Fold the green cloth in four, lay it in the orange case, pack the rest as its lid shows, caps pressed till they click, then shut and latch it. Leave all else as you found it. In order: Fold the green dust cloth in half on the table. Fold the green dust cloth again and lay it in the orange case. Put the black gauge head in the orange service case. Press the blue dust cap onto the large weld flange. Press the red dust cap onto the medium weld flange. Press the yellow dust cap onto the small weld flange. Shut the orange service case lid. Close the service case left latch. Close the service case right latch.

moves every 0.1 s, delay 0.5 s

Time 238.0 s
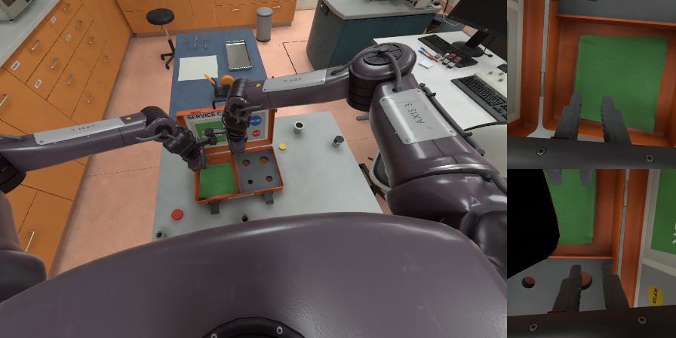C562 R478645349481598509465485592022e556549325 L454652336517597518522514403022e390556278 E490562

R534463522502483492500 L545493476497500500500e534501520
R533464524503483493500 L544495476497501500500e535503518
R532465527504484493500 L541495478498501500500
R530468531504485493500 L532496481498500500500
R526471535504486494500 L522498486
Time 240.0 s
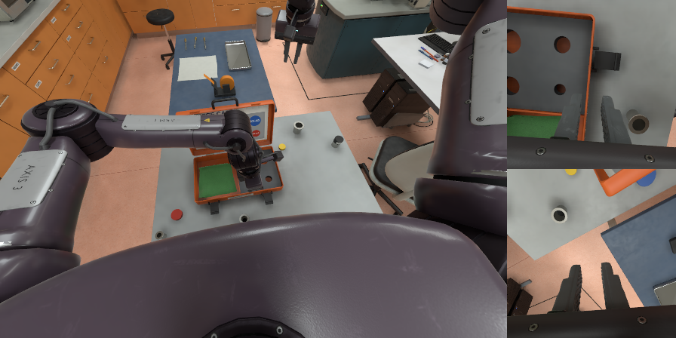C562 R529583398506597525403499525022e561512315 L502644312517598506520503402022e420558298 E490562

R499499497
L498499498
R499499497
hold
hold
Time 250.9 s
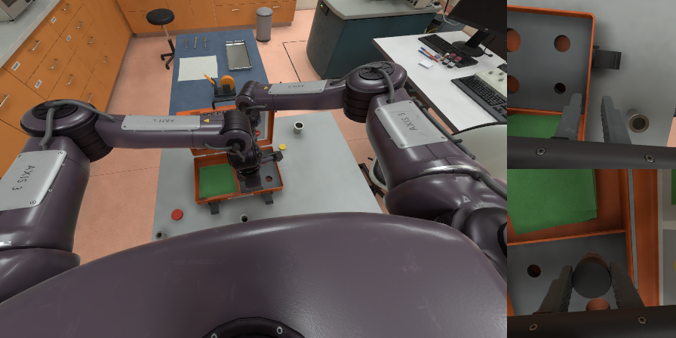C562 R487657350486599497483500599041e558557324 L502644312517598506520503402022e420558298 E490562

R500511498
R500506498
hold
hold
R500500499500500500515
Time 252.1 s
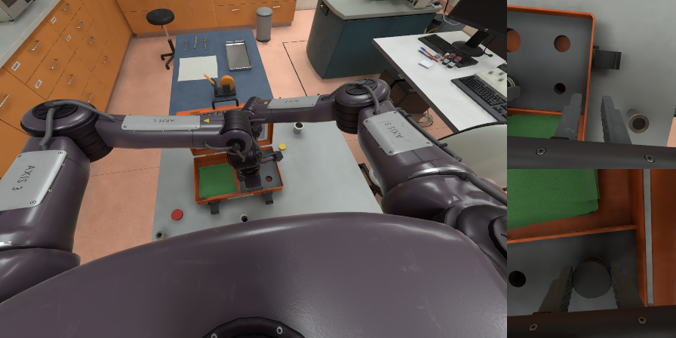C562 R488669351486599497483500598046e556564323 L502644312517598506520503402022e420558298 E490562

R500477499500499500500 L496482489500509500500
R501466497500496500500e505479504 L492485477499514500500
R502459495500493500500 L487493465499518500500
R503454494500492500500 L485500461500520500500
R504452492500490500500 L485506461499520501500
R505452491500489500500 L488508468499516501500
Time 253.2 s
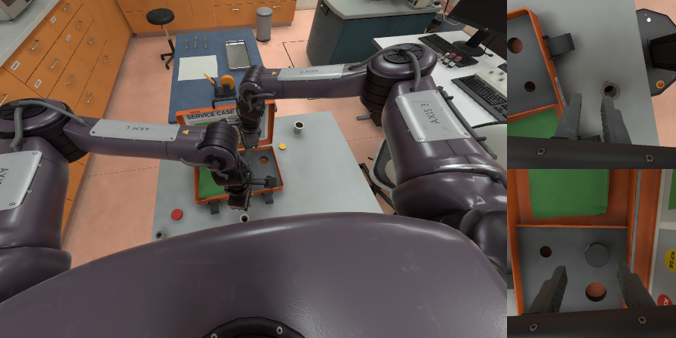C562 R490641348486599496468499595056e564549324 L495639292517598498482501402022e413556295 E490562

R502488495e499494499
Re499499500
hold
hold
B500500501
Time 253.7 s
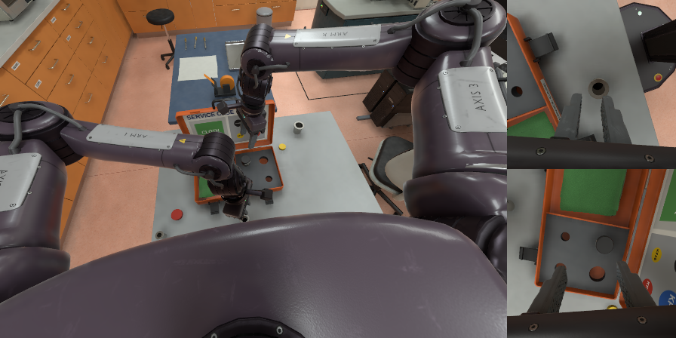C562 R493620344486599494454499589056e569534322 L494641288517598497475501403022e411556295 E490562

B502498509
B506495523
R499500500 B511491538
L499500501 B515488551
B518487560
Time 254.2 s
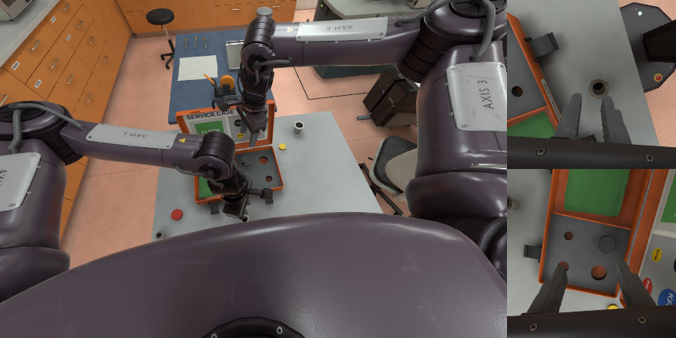C562 R493618343486599492453500588056e570532321 L494641288517598497476501403022e411556294 E490562

B519486566
B519485568
B519486565
B517488558
B513490548
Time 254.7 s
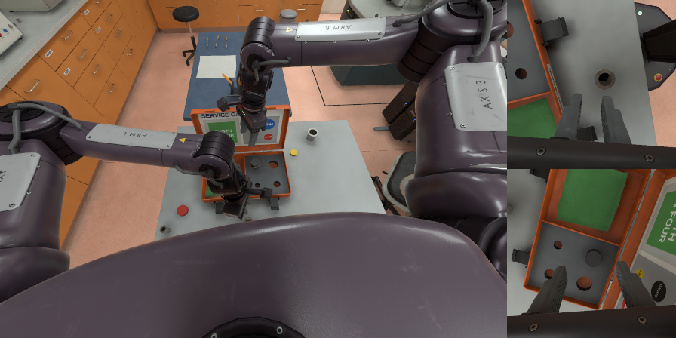C562 R493618344486599492453500588056e571532319 L493641289517598497476501403022e412556296 E490562

B510492535
B506495520
hold
hold
hold
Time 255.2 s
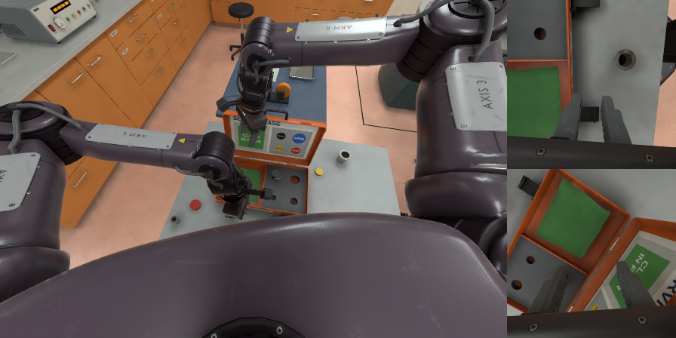C562 R493618343487599492453500588056e571532319 L494641288517598497476501403022e412556295 E490562

hold
hold
R507490499500494500527
R515478497500488500500e507479493
R523467500500482500500e509468488
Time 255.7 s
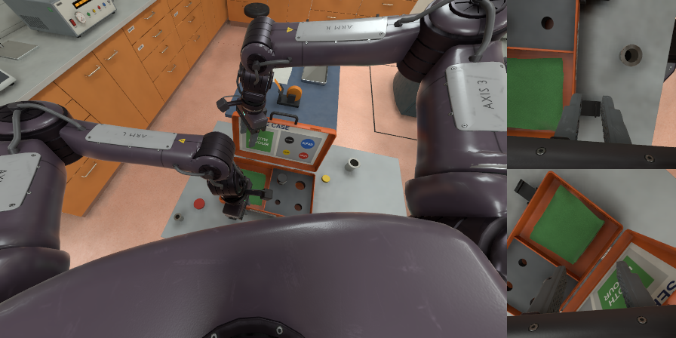C562 R493618343487599493453500588056e570532321 L494641288517598497476501403022e411556295 E490562

R528462504501477500500e507463485
R530463514501475500500e502467486
R529468524500475499500e493475490
R525478535500477499500
R520488543501479499500
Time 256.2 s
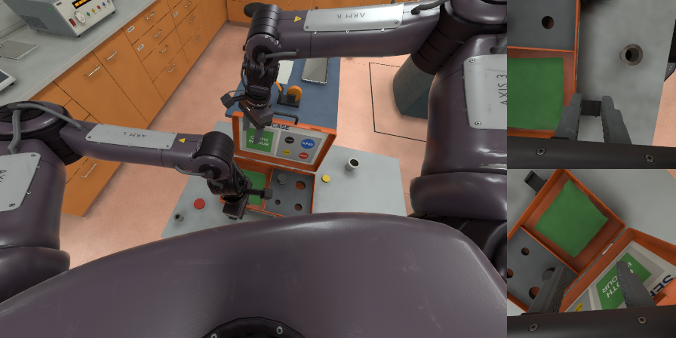C562 R498612343488599491442500581056e572528319 L494641288517598497476501403022e411556294 E490562

R519501545501482499500
R519513542501485500500
R521525534501490500500
R523534527501495499500
R524542518501500499500
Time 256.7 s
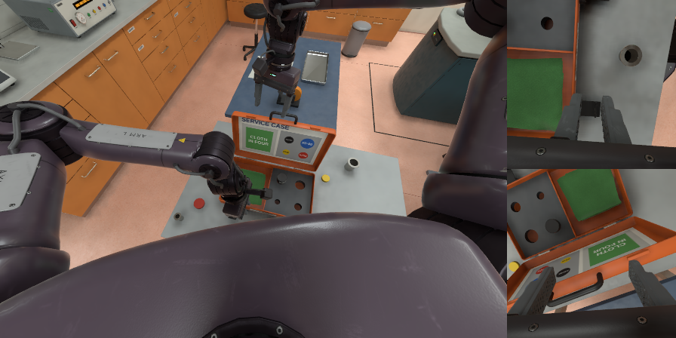C562 R513596357493599487412500548083e572512314 L493641289517598497476501403022e411556295 E490562

R523546511502505500500
R522548506502510500500e514536510
R521547503501514500500
R520548500501518499500
R518547498501522499500
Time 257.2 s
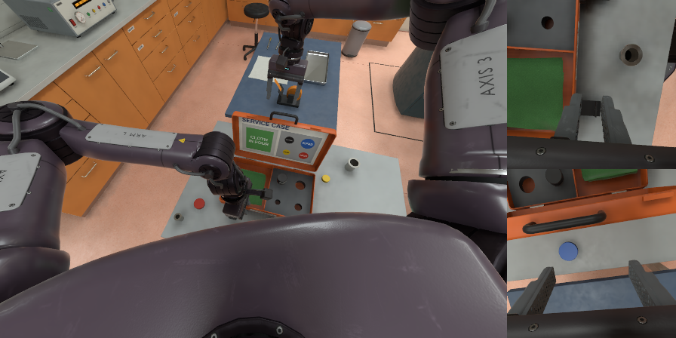C562 R524608377496599487404500529083e560518318 L494641288517598497476501403022e411556294 E490562

R518547496501524500500
R518547495501525500500
R516546494501525499500
R513543494501524499500
R509535496501519500500
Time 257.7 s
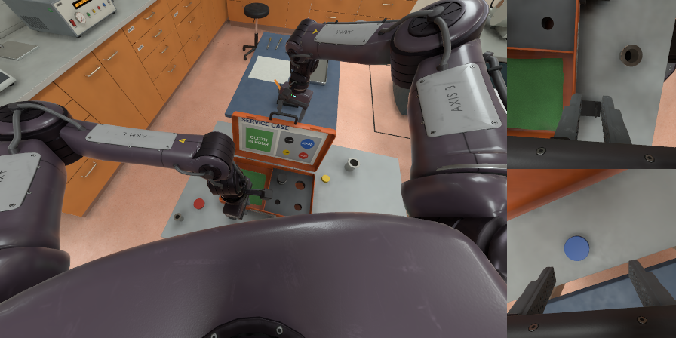C562 R536635381494599489415501553083e567535322 L493641288517598497476501403022e411556294 E490562

R505524497501513500500
R502512498
R499502498500501500500
hold
hold
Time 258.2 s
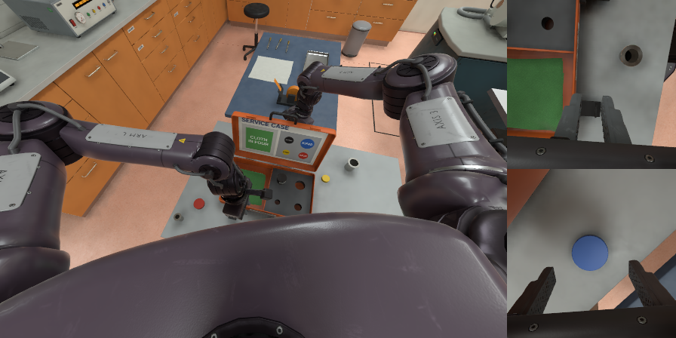C562 R544660379491599494448501585083e575552321 L493641288517598497476501403022e410556294 E490562

hold
R500499499
R499505498
R497515497
R496521497
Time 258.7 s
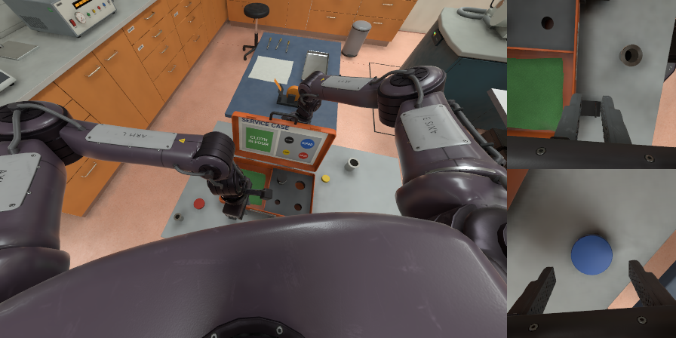C562 R545665379491599495455500589083e575557321 L493641288517598497476501403022e411556294 E490562

R496523498
R497521498
R497517498
R498510498
hold
R500499498
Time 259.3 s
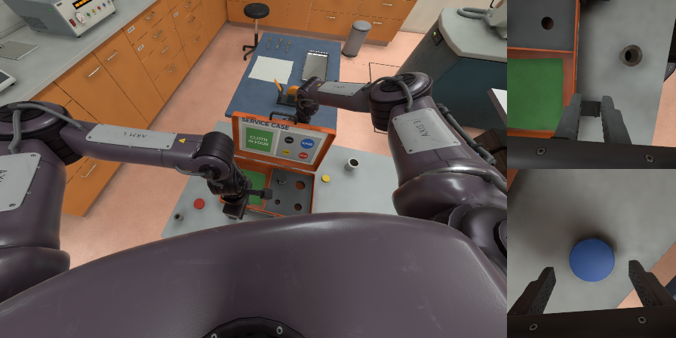C562 R545671379490599495455501589083e572561321 L493641288517598497476501403022e411556294 E490562

hold
hold
hold
hold
R499498497
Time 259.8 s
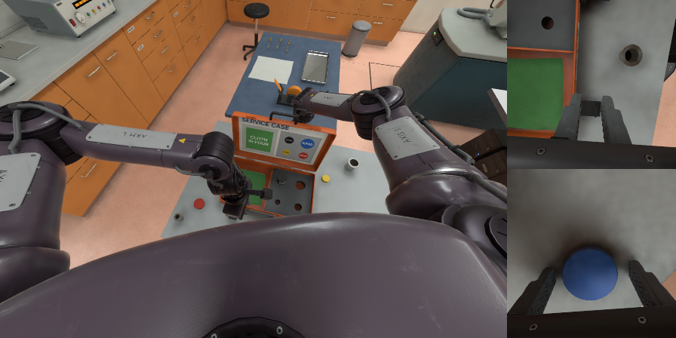C562 R544679379490599495455500589083e567567321 L494641288517598497476501403022e411556294 E490562

hold
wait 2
R500499498500501500460
R500499498500500500460
R500498498500500500460
hold
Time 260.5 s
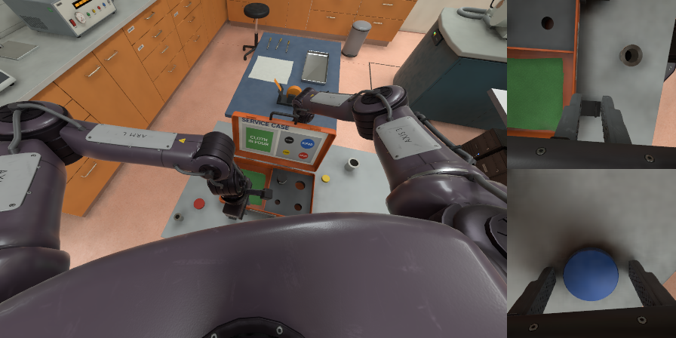C562 R543679378491599495455500589083e568567321 L494641288517598497476501403022e411556294 E490562

R500499498501500500460
R500499498501500500490
R500499498500500500490
R499499498500500500490
hold
hold
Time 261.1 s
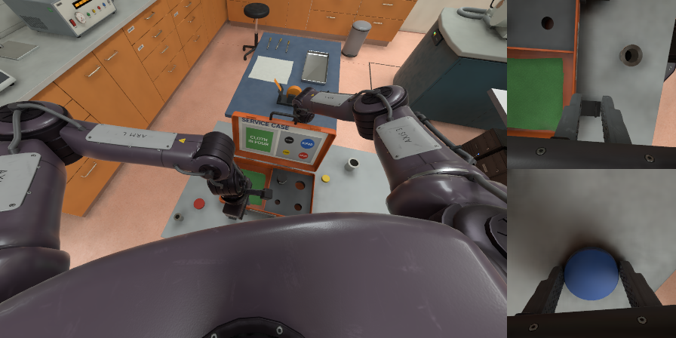C562 R544679378490599495455500589060e568567321 L493641288517598497476501403022e411556294 E490562

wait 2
R500494499
R501484499
R509476500500502500500
R521474500499505500500
R532476499500507500500
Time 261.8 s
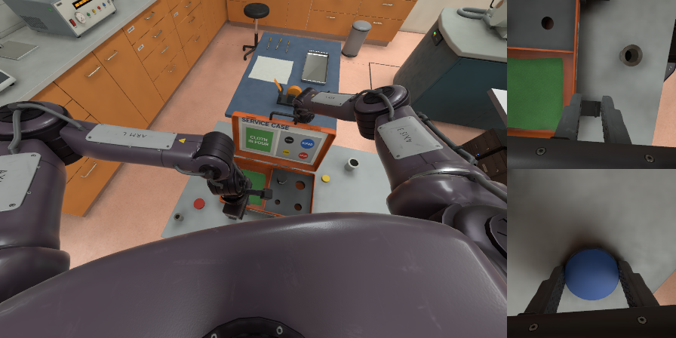C562 R544679378490599495455500589060e569567321 L493641288517598497476501403022e411556294 E490562

R540479497500508500500
R545482494500510500500
R546485491499511500500
R545487487499511500500
R543488484500511500500e528490483
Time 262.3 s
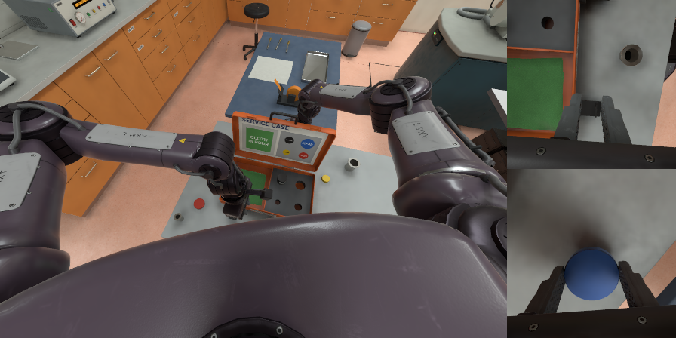C562 R548671379490599496458500591060e575561320 L494641288517598497476501403022e411556294 E490562

R543490480500512500500
R542491477500512500500
R541492473500511499500
R539493470500510500500
R535494468500510500500
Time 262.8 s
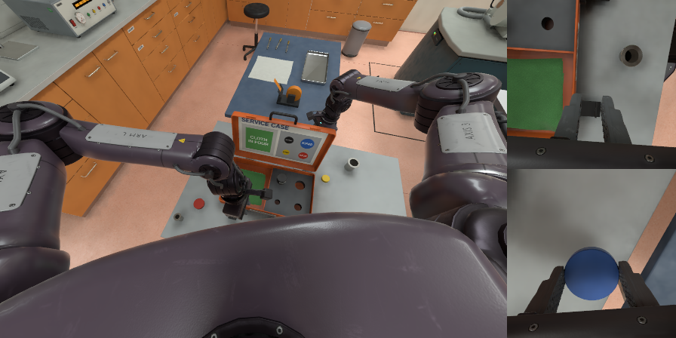C562 R572662376489599497476500597060e593555313 L493641288517598497476501403022e410556294 E490562

R532495467500509500500
R525497470500507500500
R517500476500504500500
R509501484499502500500
hold
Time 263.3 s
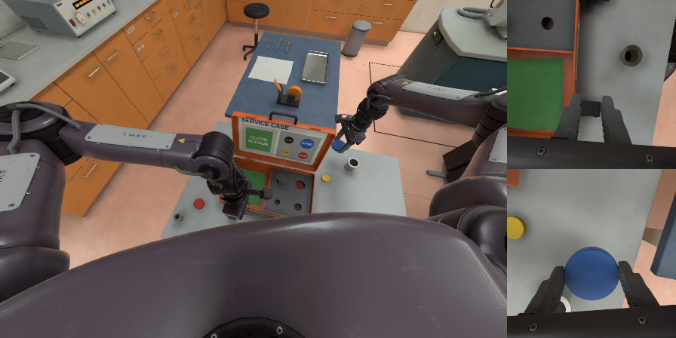C562 R596657364489599500498500600060e611551299 L493641288517598497476501403022e410556294 E490562

hold
hold
hold
R505509497501500500500
R510519496
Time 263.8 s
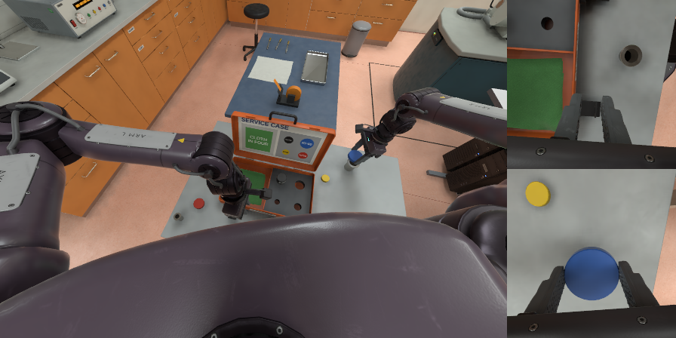C562 R609657351489599501509500600060e620550285 L493641289517598497476501403022e409556295 E490562

R508520497500500501500
R503516499
R500512500
R499509499501500500500
R499509497
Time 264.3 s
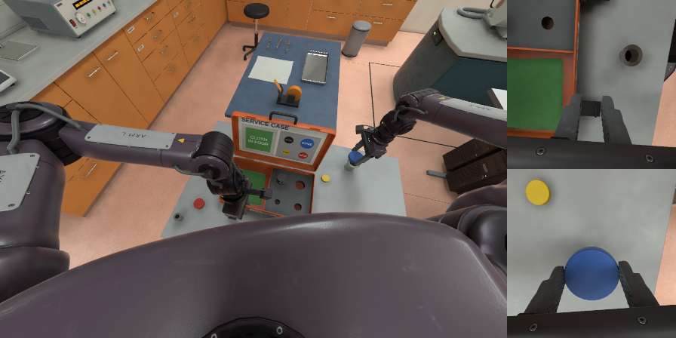C562 R610659350489599501510500600060e620551285 L493641288517598497476501403022e410556294 E490562

R500510498
R501506499
hold
hold
R500495499
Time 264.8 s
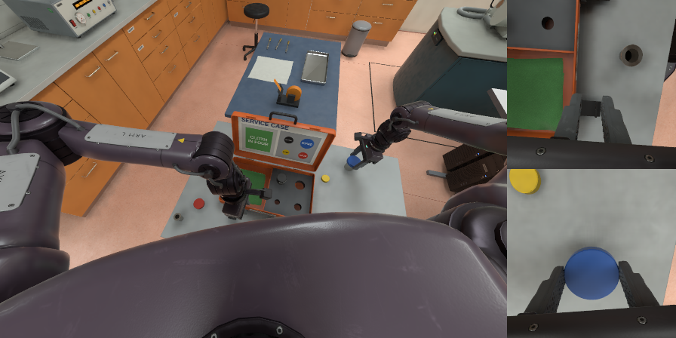C562 R612667350488599501509500600060e619554288 L493641288517598497476501403022e410556294 E490562

R499485498500501500500e504493496
R494478492500504500500e507489486
R487477481500507500500
R478478471500511500500
R471480466500514500500
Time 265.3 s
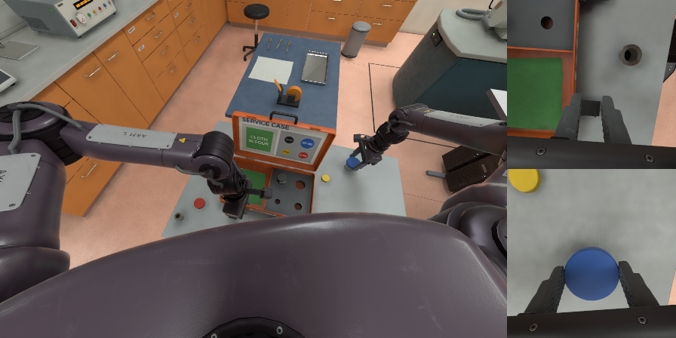C562 R613669351487599501509500600060e619555290 L494641289517598497476501403022e411557295 E490562

R466484465500517500500
R463486468500519500500
R459487471500520500500
R455488475500521501500
R453490480500521501500
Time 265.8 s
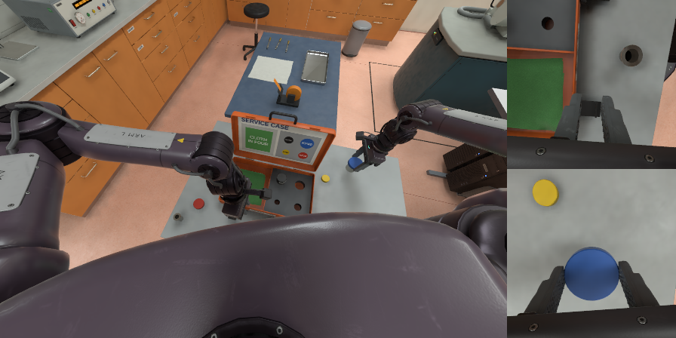C562 R607659343488599502520500598060e624550278 L493641288517598497476501403022e410556294 E490562

R451492486499521500500
R449493492499520500500
R449495499500519501500
R451498506500518501500e482499549
R455502509500515500500e476497553
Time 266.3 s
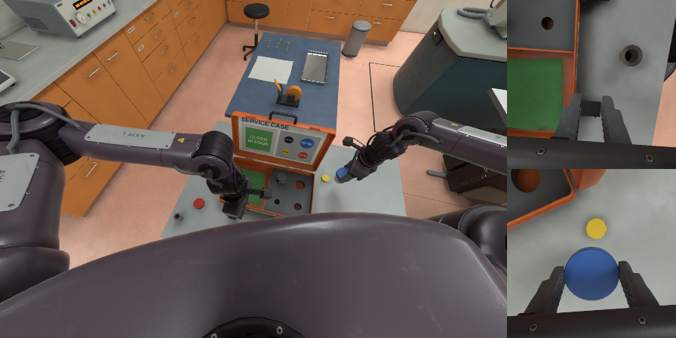C562 R586652326490599507554500584060e628550264 L493641289517598497476501403022e410556295 E490562

R466505510500511500500
R478508507500507501500
R490505503
R498501499501501500500
R500499499
